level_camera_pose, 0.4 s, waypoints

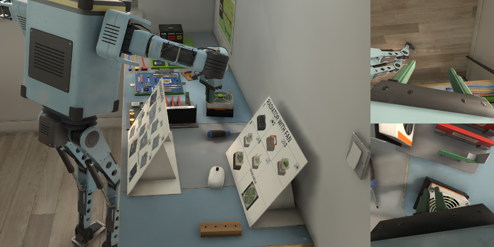R 133 944 1741, 0 100 0, -57 0 82, 14. L -624 758 2076, -1 100 1, 20 -1 98, 82. Base. Camera 1021, 1 53 85, 100 -2 0
R533736685500600500443500582014 L344690769499600501520499598082 B500500500

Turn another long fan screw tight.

R533736685500600500400500506014
